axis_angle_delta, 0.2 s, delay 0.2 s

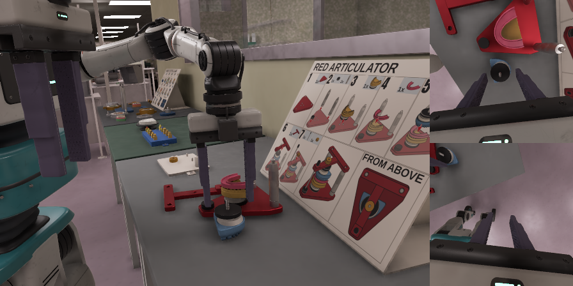R 345 -275 1139, 0 0 -100, -3 -100 0, 43. L 508 -34 978, 0 0 -100, 97 24 0, 72. Base. Camera 557 -610 1238, -11 96 -25, 99 10 -7

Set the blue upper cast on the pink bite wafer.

right position: 0.0 0.0 0.0
left position: 0.1 0.0 -4.2
base: 0.0 0.0 0.0
